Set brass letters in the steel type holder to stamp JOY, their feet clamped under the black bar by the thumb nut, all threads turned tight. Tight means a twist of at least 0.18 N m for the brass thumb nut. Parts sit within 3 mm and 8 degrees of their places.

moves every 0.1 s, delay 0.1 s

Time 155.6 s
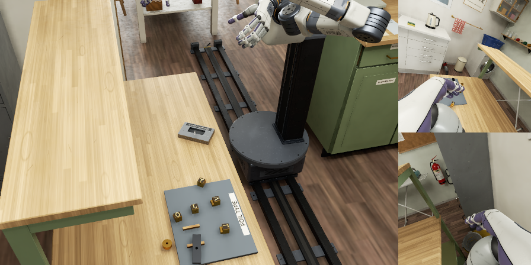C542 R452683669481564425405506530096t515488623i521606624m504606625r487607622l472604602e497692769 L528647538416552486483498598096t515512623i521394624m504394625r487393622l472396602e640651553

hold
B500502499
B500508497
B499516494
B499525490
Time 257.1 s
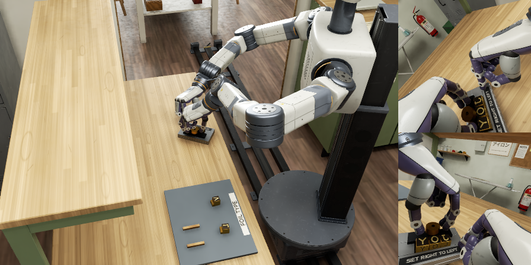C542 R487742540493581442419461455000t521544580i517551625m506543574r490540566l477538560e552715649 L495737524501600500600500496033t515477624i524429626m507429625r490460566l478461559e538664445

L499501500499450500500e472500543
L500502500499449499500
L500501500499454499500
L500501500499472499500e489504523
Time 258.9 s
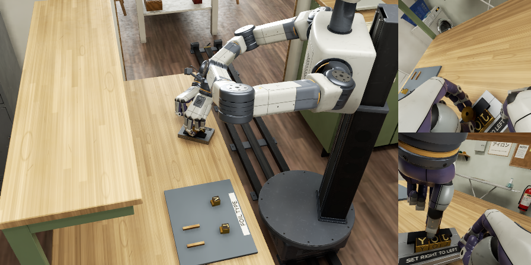C542 R487742540493581442419461455000t521544580i517551625m506543574r490540566l477538560e552715649 L495738524500600500557500582020t515472624i524437625m506437625r490460564l479460558e524666468

L498500500500523500500i498509498r500500497l500500498
L498500500501541500500t501484496l500500498e516493470
L499500500501549500500r500500497l501499498
L499500500500551500500t502482495i499509497m500507497l501499498
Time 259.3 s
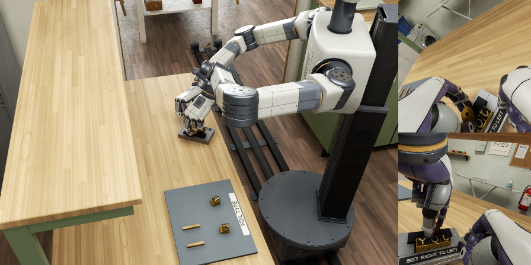C542 R487742540493581442419461455000t521544580i517551625m506543574r490540566l477538560e552715649 L495737524501600500586500552020t515473624i523438626m506438625r490460561l479460555e530664456

L499501501500550500500r500499497l500499498e529501459
L499501501501550500500l500500498
L500500500501548500500r500499498l500499498e529500469
L500500500501546500500
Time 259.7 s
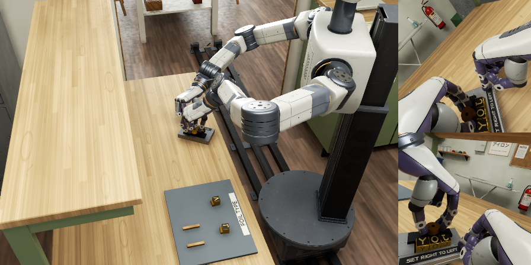C542 R487742540493581442419461455000t521544580i517551625m506543574r490540566l477538560e552715650 L495738524501600499599499488020t515472624i524438626m506438625r490459558l479459552e539665444

L500501501500541500500e516493486
L500501501500535500500t501483495r499499499
Ri499502500 L500501501500532499500
L500501500501530499500
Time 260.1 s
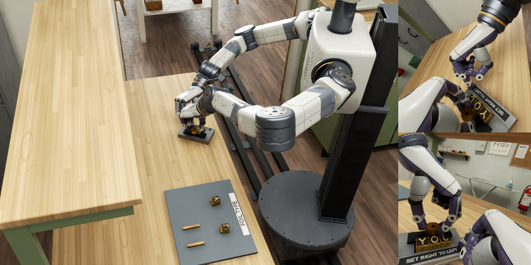C542 R487742540493581442419461455000t521544580i517550625m506543574r490540566l477538560e552715649 L495737524500600499574499433020t515472624i524438626m506437625r490459557l479458551e546662437

L499501500500530500500e499513498
L500501500500530500500
L500501500500532500500
L500501500500536500500
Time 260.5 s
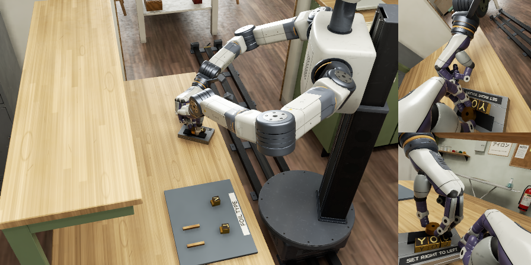C542 R487742540493581442419461455000t521544580i517551625m506543574r490540566l477538560e552715649 L495737524500600500533500405020t515472624i524437626m506437625r490458556l478458551e545668437

L500501500500540500500
L500501500500545500500e478511521
L500501500500550500500
L500501500500551500500e472504534
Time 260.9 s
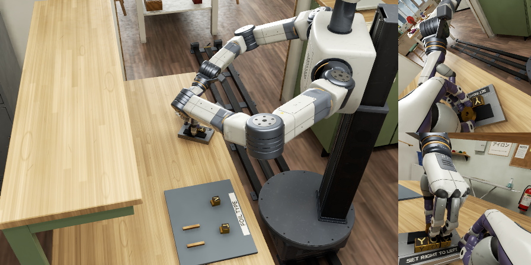C542 R487742540493581442419461455000t521544580i517551625m506543574r490540566l477538560e552715650 L495737524500600500480500402020t515472624i524437626m506437625r490458556l478458551e539672442

L500501500500551499500
L500500500499552500500
L500500500499551500500e477500540
L500500500499550500500
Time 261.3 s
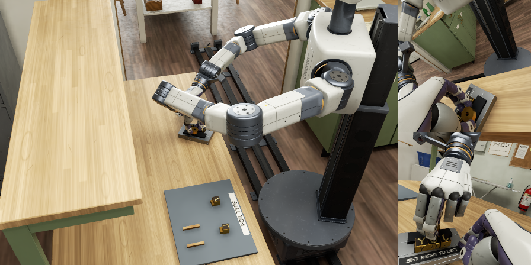C542 R487742540493581442419461455000t521544580i517550625m506543574r490540566l477538560e552715650 L495738524500600501418501443020t515472624i524438626m506438625r490458556l478458551e528675458

L500500499499549500500e486495533
L500500499499535500500
hold
hold
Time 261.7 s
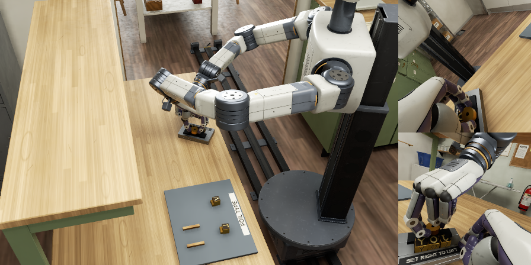C542 R487742540493581442419461455000t521544580i517551625m506543574r490540566l477538560e552715649 L495738524501600500400501507020t515473624i524438626m506438625r490458556l478458551e522674471

Lt500485496i499508498m500505499r500499500
Lt500494498i499503499m500502499
L499500500500500501500t500501500i500499500m500499500r500501500
Lt500503500i500497500m500497500r500501500
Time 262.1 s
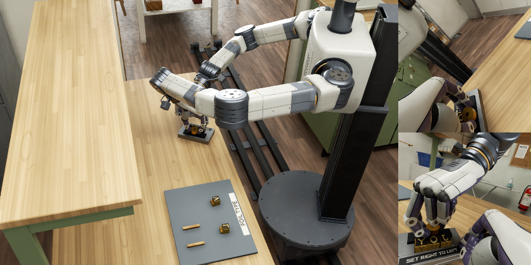C542 R487742540493581442419461455000t521544580i517551625m506543574r490540566l477538560e552715649 L495738524501600500400501507021t515474624i524438626m506438625r490458556l478458551e522674471

Lt500504500i500495500m500495500
Lt500505500i500492500m500493500r500500503l500501501
Lt500502500i500494500r500501504l501502505
Lr500499505
